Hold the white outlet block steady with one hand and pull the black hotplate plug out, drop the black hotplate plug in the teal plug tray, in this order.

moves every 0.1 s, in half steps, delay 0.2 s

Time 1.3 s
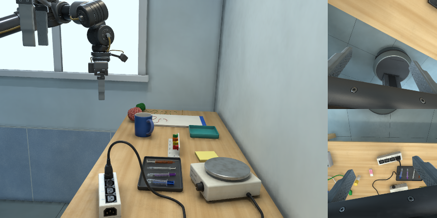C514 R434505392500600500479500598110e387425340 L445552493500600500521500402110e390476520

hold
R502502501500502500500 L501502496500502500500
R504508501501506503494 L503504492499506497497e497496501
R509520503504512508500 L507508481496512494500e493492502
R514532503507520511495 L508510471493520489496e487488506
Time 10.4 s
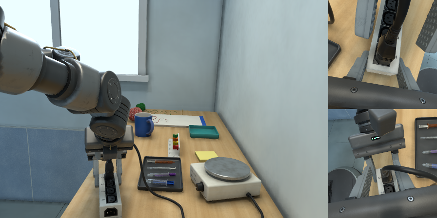C514 R465578418483571569597500524041e444502320 L466599416516571431403500477050e410523502

R499538502
R499532502
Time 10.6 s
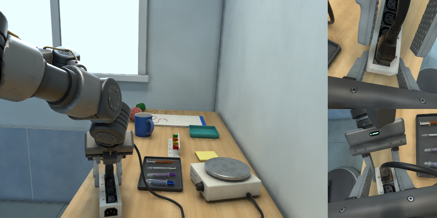C514 R465580418483571569597500524041e444504321 L466599416516571431403500477050e410523502

R499518502
hold
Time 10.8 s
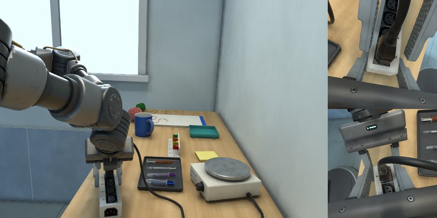C514 R465584418483571569597500524041e444507321 L466599416516571431403500477050e410523502

hold
R501500498500500500460
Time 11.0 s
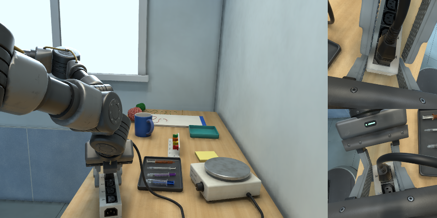C514 R465587419483571569597500524041e445509322 L466599416516571431403500477050e410523502

hold
hold
hold
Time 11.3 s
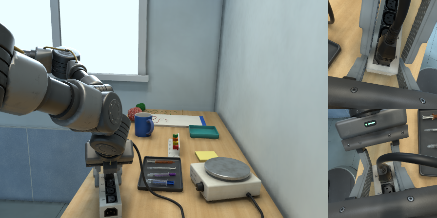C514 R465587419483571569597500524040e445509322 L466599416516571431403500477050e410523502

hold
hold
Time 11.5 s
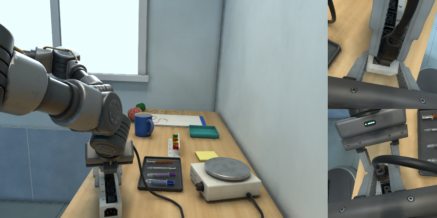C514 R465586418483571569597500524022e445509322 L466599416516571431403500477050e410523502

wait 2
L497508501
R500498500 L497512503
R500492500 L497516503
R500486500
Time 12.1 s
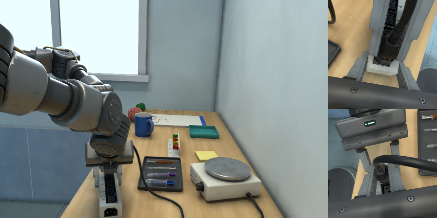C514 R465586418483571569597500524021e445509322 L466599416516571431403500477050e410523502

R500476500 L497518503
R500472500
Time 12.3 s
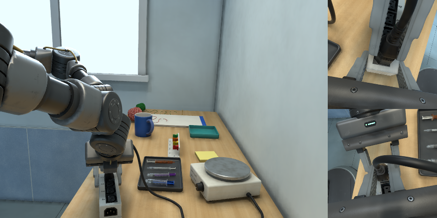C514 R465586418483571569597500524021e445508322 L466599416517570431403500477050e410523502

R501464503
R503460503
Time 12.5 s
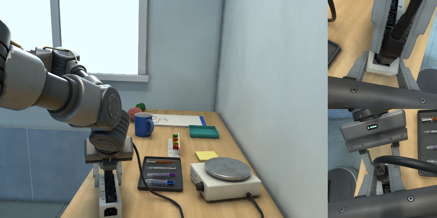C514 R465583418483571569597500524021e444507321 L466599416517570431403500477050e410523502

R504462501
R502468501
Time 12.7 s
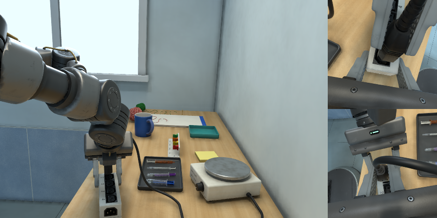C514 R465581418483571569597500524021e444505321 L466599416517570431403500477050e410523502

R502480501
R502492501
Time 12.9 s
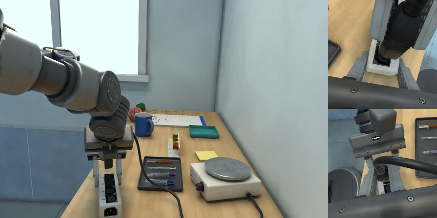C514 R465576418483571569597500524021e444503320 L465599416517570431403500477050e410523502

hold
hold
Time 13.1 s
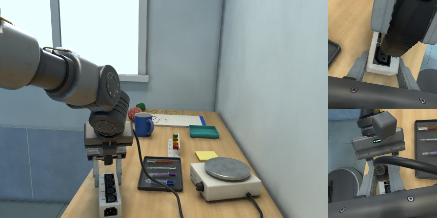C514 R465574418483571569597500524021e444501320 L465599416517570431403500477050e410523502

hold
hold
R504502501
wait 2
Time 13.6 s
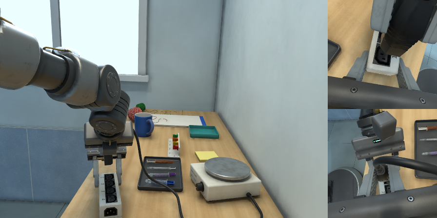C514 R465574418483571569597500524021e444501320 L465599416517570431403500477050e410523502

hold
R504494501500504500500 L497510503500500500526
R504486501500510500500 L497504503
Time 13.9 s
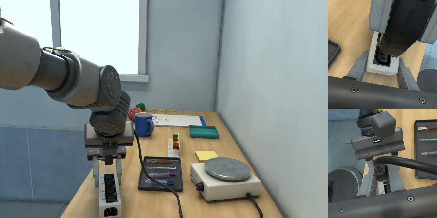C514 R465575418483571569597500524021e444501320 L465599416517570431403500477050e410523502

R506470500500518500500 L500496500
R505454498500526500500
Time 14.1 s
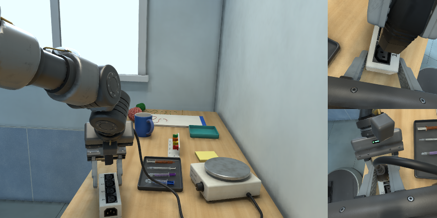C514 R466574419484571569597500522021e444501320 L465600416516571431403499477062e410523502

R506436494500534500500
R509428493498538499500 L498496499
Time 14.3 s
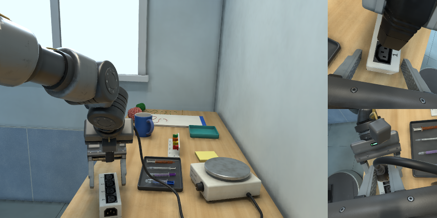C514 R466571419488571570599500516021e443500318 L465599417516570431403500477076e409523502

R512422491500540500500e483446477 L498492506
R514424492500542500500 L496484516
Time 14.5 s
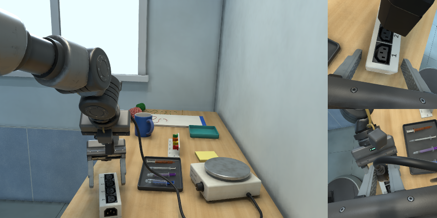C514 R467565418497571571600500504021e442497315 L465599416517570431403500477076e409523503

R512428490500544500500 L493468531
R510434489498542499500 L488452545
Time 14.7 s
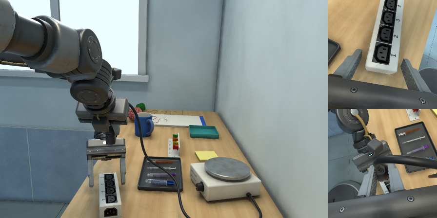C514 R468558417506571570600500491021e441493313 L465598417517570431403500477076e409523503

R511442487498542499500 L484434556
R513450488500542500500 L478420560e469438561
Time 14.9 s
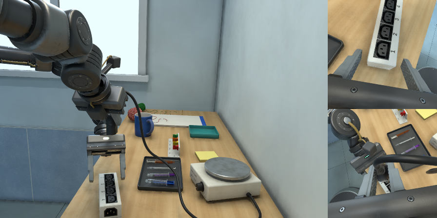C514 R470551416516571569597500477021e439488311 L464595420517570431403500476076e408521505

R513454488500544500500 L476408559
R511454487500542500500 L473404552
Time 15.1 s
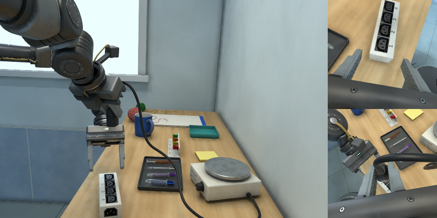C514 R471546415526571566593500464021e437483310 L463588426517570431403500476076e406517510

R509452486499542497500 L472402547
R509454486498542499500 L472402543
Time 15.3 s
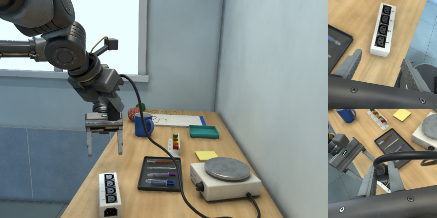C514 R472542414534571562587501451021e436480311 L460580431517570431403500476076e402511516

R512454485498544499500 L475412540e462442533
R512452485500544500500 L478426532
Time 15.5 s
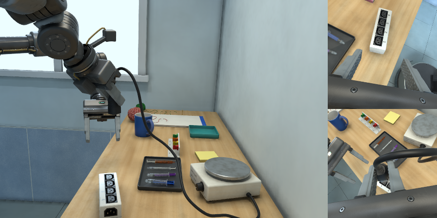C514 R473537412543571556580500439021e435475313 L458570436517570431403500476076e398505521

R511452481500544500500e473438544 L485446522
R511452481500542500500 L491464514
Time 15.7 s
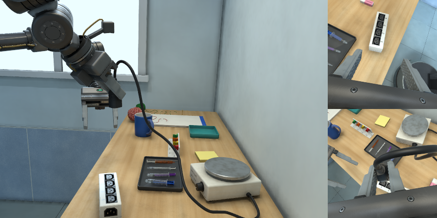C514 R474533411550571549570500429021e433470316 L455562439517570431403500476076e394499525

R511456483498538499500 L495484507
R509462486498534499500
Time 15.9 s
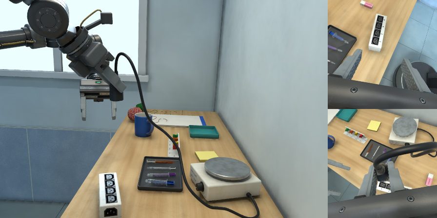C514 R475528409556571542559501420021e431465320 L454557441517570431403500476076e392496527

R506472489498526499500
R503484492500516500500
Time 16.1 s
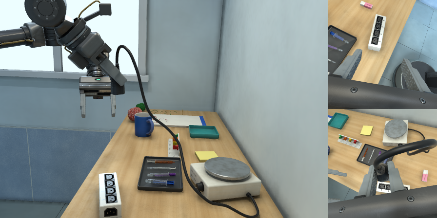C514 R476524408561571535549500413021e429460324 L454556442517570431403500476076e391494528

hold
R501496498
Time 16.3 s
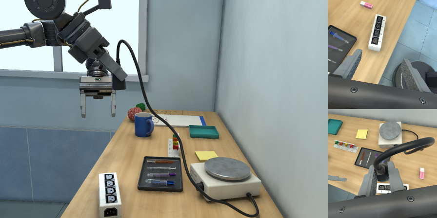C514 R477522407564571530542500409021e427457327 L454556442517570431403500477076e391494528

hold
hold
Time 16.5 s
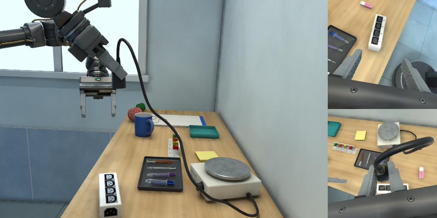C514 R477521406564571529540500409021e426456328 L454556442517570431403500477076e391494528

R498500499498502499500
hold
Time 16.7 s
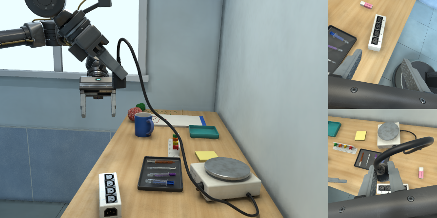C514 R477521406564571529541500409021e426456328 L454556442517570431403500477076e391494528

hold
hold
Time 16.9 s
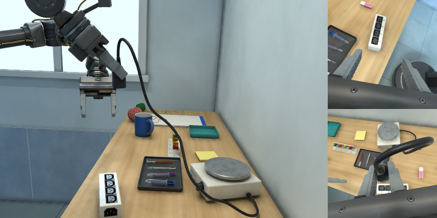C514 R477521406565571528540500408021e426456328 L454556442517570431403500477076e391494528

hold
hold
R496498499
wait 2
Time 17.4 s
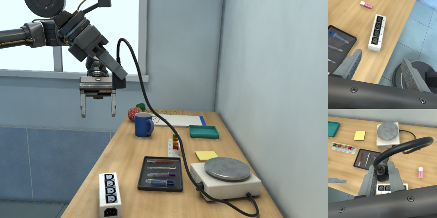C514 R477521406565571528540500408021e426456329 L454556442517570431403500477076e391494528

hold
hold
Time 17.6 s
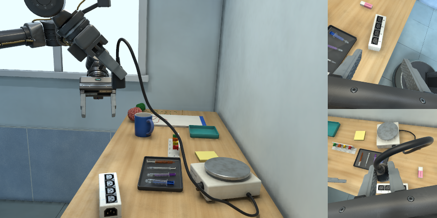C514 R477521406565571528540500408021e426455329 L454556442517570431403500477076e391494528

B505500505
B515500513
B526501524
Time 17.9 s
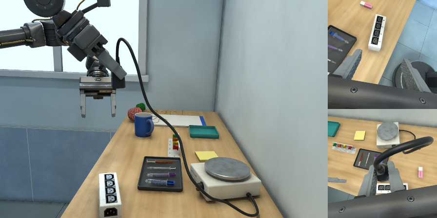C514 R477521406565571528540500408021e426455329 L454556442517570431403500477076e391494528

R507504505 L504504506 B536501534
R508504507 B545502542
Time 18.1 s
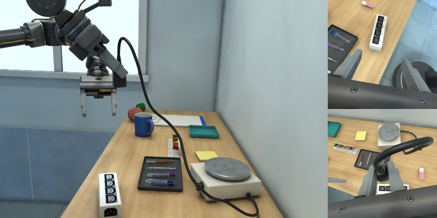C514 R477520407565571528541500409021e430455331 L454555443517570431403500476076e391494529

L501502504500498500500 B554502549
R499500504 L501500503 B560503555
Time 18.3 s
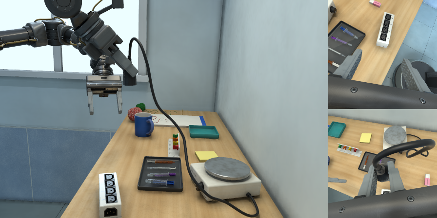C514 R482520415563571531544500410021e439455337 L458555449520570432404500472076e392494534

R499500502500498500500 B566504560
R502502505 L502502505 B568504563
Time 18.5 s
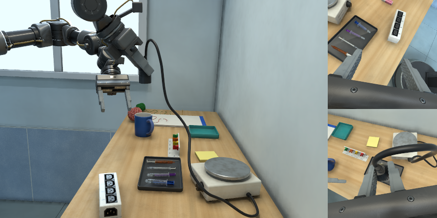C514 R491521428561571535550500413021e453455348 L464556461524570433406500466076e392494541

B572504565
R499500504 B570504564
